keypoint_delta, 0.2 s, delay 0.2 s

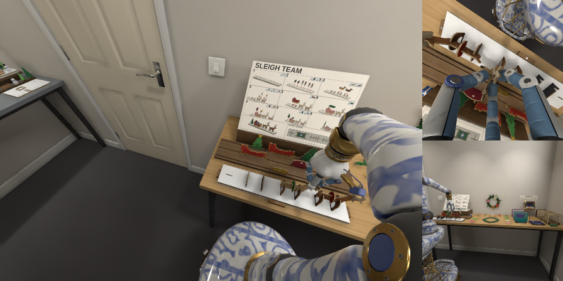R 342 474 243, 7 100 -3, -94 8 32, 15, tips 0 -16 146, 13 8 146, -13 8 147. Base. Head 16 48. Camera 605, 0 74 67, 100 0 0

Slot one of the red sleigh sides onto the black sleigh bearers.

R500492500504499499495500502t500499500i501501500m499501500 B500500500
